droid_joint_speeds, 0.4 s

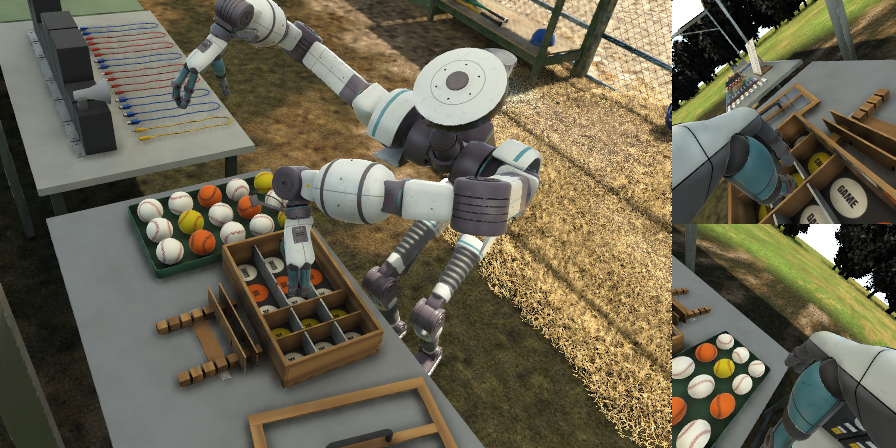R joints 95 104 -25 111 -84 84 -157, 533 -594 342, 1 0 -100, 99 -15 0, 119, tips 21 -14 152, 30 130 154, 6 130 155. L joints 155 12 -111 101 87 -104 137, 730 -26 139, 3 9 -100, -54 -83 -9, 12, tips 22 -41 153, 33 -74 155, 9 -74 154. Torso joints 258. Base. Camera 1471 595 1170, -62 -44 -65, -65 75 11

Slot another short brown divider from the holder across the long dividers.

[0.00, 0.00, 0.00, 0.00, 0.00, 0.00, 0.00, 0.00, 0.000, 0.000, 0.000, 0.000, 0.000, 0.000, 0.000, 0.000, 0.000, -0.02, 0.06, 0.00, -0.02, -0.30, 0.35, -0.65, 0.90, 0.000, 0.000, 0.000, 0.000, 0.000, 0.000, 0.000, 0.000, 0.000, 0.003, 0.000, 0.000, 0.000]
